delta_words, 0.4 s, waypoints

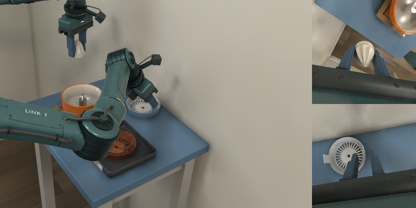R 44 684 978, 44 82 36, 65 -2 -76, 26. L -203 612 1131, 0 100 -1, -52 -1 -85, 41. Base. Camera 755, 5 58 81, 100 -9 0

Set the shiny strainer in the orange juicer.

R right 15 down 31 away 11 tipaway 0 close 6 L right 0 close 10 B500500500
